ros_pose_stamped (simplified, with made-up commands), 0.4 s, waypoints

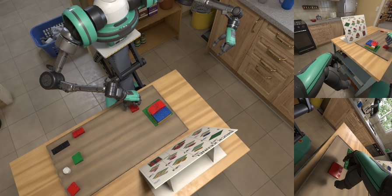R 374 -188 946, 16 -10 -98, 20 98 -6, 47, tips 15 4 124, 15 89 126, 6 44 74, -10 40 66, -21 39 60. L 477 373 1060, -28 -51 -81, -87 49 0, 38, tips 15 -10 124, 15 -84 125, 6 -43 74, -10 -40 66, -21 -39 59. Base. Camera 892 -485 2014, -40 31 -86, 66 75 -4
right_pose: {position: {x: 0.3742, y: -0.1883, z: 0.9460}, orientation: {x: 0.095, y: 0.991, z: -0.040, w: 0.086}}
right_gripper: {position: 0.0471}
right_thumb: {thumb_x: 0.0149, thumb_y: 0.0042, thumb_z: 0.1244}
right_index: {index_x: 0.0151, index_y: 0.0890, index_z: 0.1256}
right_middle: {middle_x: 0.0062, middle_y: 0.0435, middle_z: 0.0744}
right_ring: {ring_x: -0.0097, ring_y: 0.0401, ring_z: 0.0659}
right_little: {little_x: -0.0214, little_y: 0.0387, little_z: 0.0599}
left_pose: {position: {x: 0.4774, y: 0.3732, z: 1.0597}, orientation: {x: 0.482, y: -0.821, z: 0.156, w: 0.262}}
left_gripper: {position: 0.0383}
left_thumb: {thumb_x: 0.0152, thumb_y: -0.0102, thumb_z: 0.1244}
left_index: {index_x: 0.0151, index_y: -0.0836, index_z: 0.1251}
left_middle: {middle_x: 0.0062, middle_y: -0.0434, middle_z: 0.0743}
left_ring: {ring_x: -0.0100, ring_y: -0.0404, ring_z: 0.0657}
left_little: {little_x: -0.0211, little_y: -0.0395, little_z: 0.0592}
base: {forward: 0.0000, left: 0.0000, turn_left: 0.000}

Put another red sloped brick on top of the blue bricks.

right_pose: {position: {x: 0.3742, y: -0.1883, z: 0.9380}, orientation: {x: 0.095, y: 0.991, z: -0.040, w: 0.086}}
right_gripper: {position: 0.0447}
right_thumb: {thumb_x: 0.0149, thumb_y: 0.0072, thumb_z: 0.1244}
right_index: {index_x: 0.0151, index_y: 0.0870, index_z: 0.1256}
right_middle: {middle_x: 0.0063, middle_y: 0.0436, middle_z: 0.0740}
right_little: {little_x: -0.0213, little_y: 0.0386, little_z: 0.0599}
left_pose: {position: {x: 0.4774, y: 0.3732, z: 1.0597}, orientation: {x: 0.483, y: -0.822, z: 0.155, w: 0.261}}
left_gripper: {position: 0.0393}
left_thumb: {thumb_x: 0.0152, thumb_y: -0.0103, thumb_z: 0.1244}
left_middle: {middle_x: 0.0062, middle_y: -0.0434, middle_z: 0.0744}
left_ring: {ring_x: -0.0098, ring_y: -0.0400, ring_z: 0.0651}
left_little: {little_x: -0.0211, little_y: -0.0398, little_z: 0.0593}
base: {forward: -0.0003, left: 0.0000, turn_left: 0.000}
